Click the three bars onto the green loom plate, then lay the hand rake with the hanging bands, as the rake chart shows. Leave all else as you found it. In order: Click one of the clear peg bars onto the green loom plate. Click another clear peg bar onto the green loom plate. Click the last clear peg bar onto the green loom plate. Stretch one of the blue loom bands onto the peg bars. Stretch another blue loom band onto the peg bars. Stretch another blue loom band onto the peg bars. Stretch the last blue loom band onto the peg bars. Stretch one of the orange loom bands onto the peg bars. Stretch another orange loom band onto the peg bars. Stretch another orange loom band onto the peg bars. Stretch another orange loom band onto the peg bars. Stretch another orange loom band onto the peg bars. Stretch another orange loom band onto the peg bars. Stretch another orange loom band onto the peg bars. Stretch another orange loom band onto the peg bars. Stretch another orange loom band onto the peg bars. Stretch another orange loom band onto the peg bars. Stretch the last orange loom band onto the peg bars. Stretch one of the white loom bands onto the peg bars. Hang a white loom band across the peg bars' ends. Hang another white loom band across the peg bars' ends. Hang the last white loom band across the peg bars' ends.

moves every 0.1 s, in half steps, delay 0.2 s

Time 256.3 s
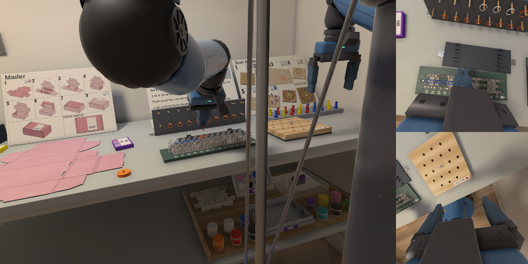C517 R594526413501599514600500498094e598495329 L499545418483580558597503525001e485493308

L499512499
L499508496
hold
L499506496
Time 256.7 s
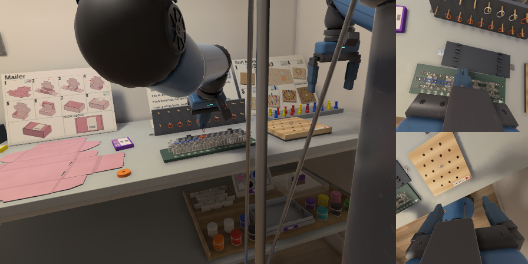C517 R594526413501599514600500498094e598495329 L499546418482578559596500529001e485493308

hold
hold
hold
hold
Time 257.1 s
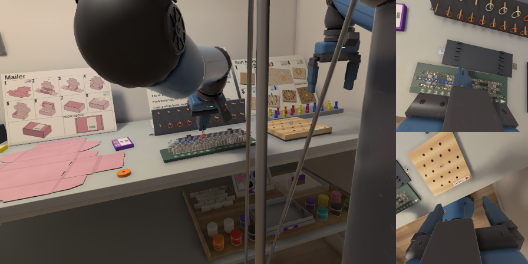C517 R594526413501599514600500498094e598495329 L499547418482579559596500529001e485493307

L501496501500498500500
L503494503
hold
hold
hold
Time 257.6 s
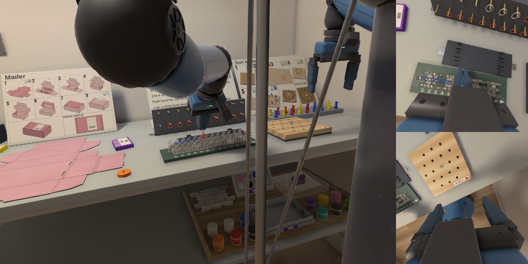C517 R594526413501599514600500498094e598495329 L499547418482579558595500530001e485493308

hold
hold
hold
hold
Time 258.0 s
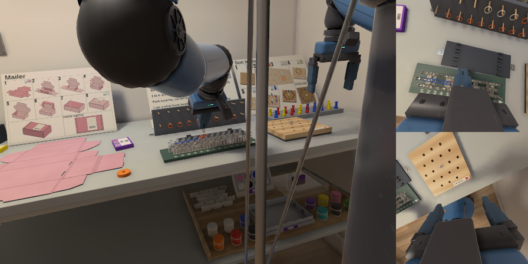C517 R594526413501599514600500498094e598495329 L500546418482579559595500530001e485493308

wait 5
L500506500
L501512499503502500500
L501514499
L503518497501500501500
L504520496
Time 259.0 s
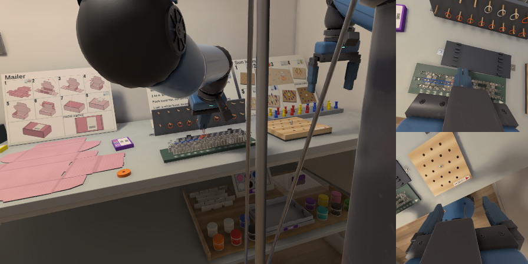C517 R594526413501599514600500498094e598495329 L500547419482578560596500529001e485493308

L506520495
L507506502497500500500
L513506502496502498500
L512498508496500498497
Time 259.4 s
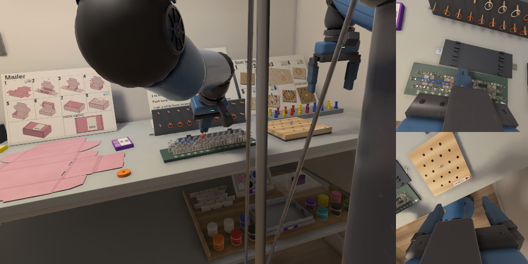C517 R594526413501599514600500498094e598495329 L500549419481577561596500529001e485493308

L512498508496500498500
L514498509494500497500
L512498508494500497509
L510498507490500495500
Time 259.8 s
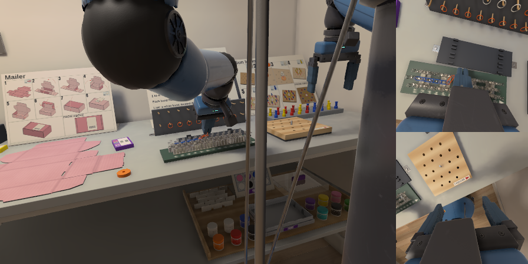C517 R594526413501599514600500498094e598495329 L503551419482579558596501529001e485494311

L506502503486500497500
L504500504485500495500
L504500507485500495500
L505500506485500495500
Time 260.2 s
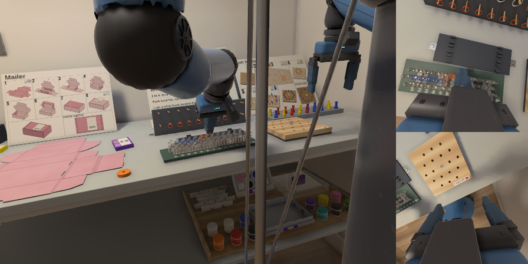C517 R594526412501599514600500498094e598495329 L505551420484584552596500529001e487494314

L504502502483500494500
L501500501483500494500
L501500501485500495500
L501502501485500495500
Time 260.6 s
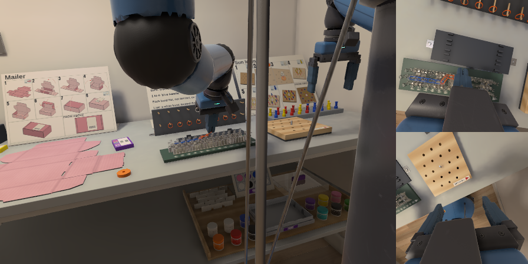C517 R594526413501599514600500498094e598495329 L506551421488590541596500529001e489495320

L503502503485498495500
L504500502485500495500
L504500502485500495500
L504502502485500495500
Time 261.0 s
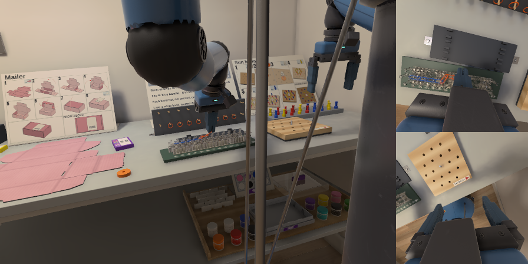C517 R594526413501599514600500498094e598495329 L506551421491595530596500529001e491495326

L503502503485500495500
L501502501483500494500
L504500502483500494500
L504500502485500495500
